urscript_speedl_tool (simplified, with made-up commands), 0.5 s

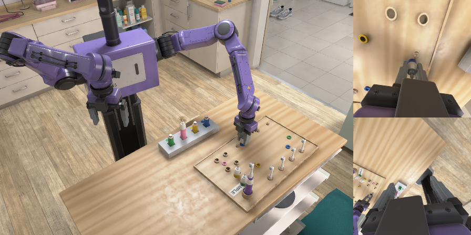R -254 638 734, 0 100 0, -99 0 13, 94. L 258 963 943, 0 100 0, -61 0 79, 25. Base. Camera 1004, -3 65 76, 100 5 0

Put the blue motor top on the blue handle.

right: speedl(in_tool([0.000, 0.000, 0.000, 0.00, 0.00, 0.00]), a=5)
right: rq_move(0)
left: speedl(in_tool([-0.014, 0.103, -0.100, 0.00, 0.00, 0.07]), a=5)
left: rq_move(255)
set_base([0.000, 0.000, 0.000])
